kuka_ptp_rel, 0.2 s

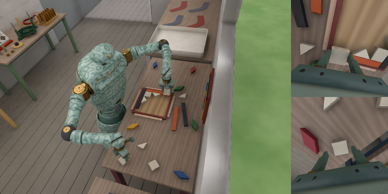R joints 100 60 -90 93 121 -106 -11, 540 -365 58, 0 -1 -100, 98 -22 0, 72. L joints 114 55 -106 114 122 -97 20, 481 256 70, 0 1 -100, -93 -37 0, 53. Torso joints 218. Base. Camera 1086 -679 1242, -45 50 -74, 80 59 -9

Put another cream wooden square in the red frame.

R: PTP_REL {A1 0.03, A2 0.02, A3 -0.01, A4 0.08, A5 0.01, A6 -0.02, A7 0.08}
L: PTP_REL {A1 -0.62, A2 -2.30, A3 -0.12, A4 2.32, A5 -1.03, A6 0.71, A7 2.41}
L: GRIP(47.7)
